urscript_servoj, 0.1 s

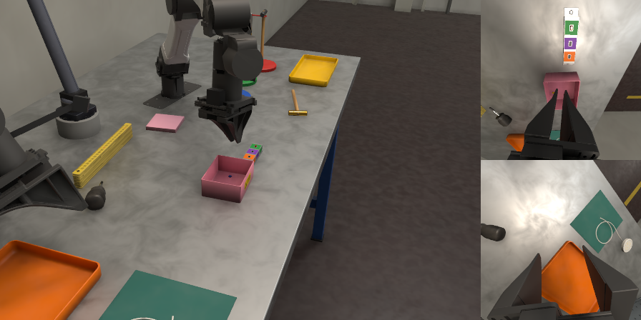R joints -24 -19 130 49 71 91, 340 -320 918, 44 16 -89, 85 -40 34, 75. L joints 39 40 57 75 85 -51, 420 31 886, 5 -16 -99, 100 0 5, 12. Camera 839 -708 1340, -41 75 -51, 87 49 2
servoj([-0.4258, -0.3287, 2.2603, 0.8526, 1.2377, 1.5889]) # right
rq_move(0) # right
servoj([0.6807, 0.7053, 0.9927, 1.3021, 1.4759, -0.8903]) # left
rq_move(213) # left

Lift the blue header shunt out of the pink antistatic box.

servoj([0.7113, 0.8410, 0.7692, 1.4176, 1.4616, -0.9869]) # left
